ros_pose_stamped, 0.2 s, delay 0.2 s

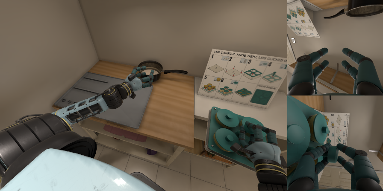R 494 -215 608, 97 17 -14, 14 3 99, 11, tips 19 -16 131, 19 11 130, -19 11 130, -19 -18 131. L 517 259 663, 98 -17 -1, 17 98 0, 34, tips 19 25 131, 19 -25 131, -19 -25 131, -19 25 131. Base. Head 32 49. Camera 121 40 1010, 56 35 -75, 52 -85 0
right_pose: {position: {x: 0.4943, y: -0.2155, z: 0.6076}, orientation: {x: 0.484, y: 0.580, z: 0.502, w: 0.421}}
right_gripper: {position: 0.0113}
right_thumb: {thumb_x: 0.0193, thumb_y: -0.0162, thumb_z: 0.1307}
right_index: {index_x: 0.0186, index_y: 0.0112, index_z: 0.1298}
right_middle: {middle_x: -0.0186, middle_y: 0.0112, middle_z: 0.1296}
right_ring: {ring_x: -0.0186, ring_y: -0.0183, ring_z: 0.1314}
left_pose: {position: {x: 0.5166, y: 0.2591, z: 0.6629}, orientation: {x: 0.062, y: 0.706, z: -0.061, w: 0.703}}
left_gripper: {position: 0.0338}
left_thumb: {thumb_x: 0.0189, thumb_y: 0.0251, thumb_z: 0.1307}
left_index: {index_x: 0.0186, index_y: -0.0250, index_z: 0.1312}
left_middle: {middle_x: -0.0186, middle_y: -0.0248, middle_z: 0.1311}
left_ring: {ring_x: -0.0186, ring_y: 0.0251, ring_z: 0.1309}
base: {forward: 0.0000, left: 0.0000, turn_left: 0.000}
head: {pan: 0.550, tilt: 0.851}

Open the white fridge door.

right_pose: {position: {x: 0.4914, y: -0.2589, z: 0.6129}, orientation: {x: 0.486, y: 0.574, z: 0.501, w: 0.429}}
right_gripper: {position: 0.0001}
right_thumb: {thumb_x: 0.0186, thumb_y: 0.0121, thumb_z: 0.1158}
right_index: {index_x: 0.0186, index_y: -0.0239, index_z: 0.1045}
right_middle: {middle_x: -0.0186, middle_y: -0.0231, middle_z: 0.1049}
right_ring: {ring_x: -0.0186, ring_y: 0.0229, ring_z: 0.1044}
left_pose: {position: {x: 0.5157, y: 0.2591, z: 0.6634}, orientation: {x: 0.061, y: 0.706, z: -0.061, w: 0.703}}
left_thumb: {thumb_x: 0.0189, thumb_y: 0.0252, thumb_z: 0.1311}
left_index: {index_x: 0.0186, index_y: -0.0258, index_z: 0.1312}
left_middle: {middle_x: -0.0186, middle_y: -0.0256, middle_z: 0.1309}
left_ring: {ring_x: -0.0186, ring_y: 0.0245, ring_z: 0.1309}
base: {forward: -0.0001, left: 0.0000, turn_left: 0.000}
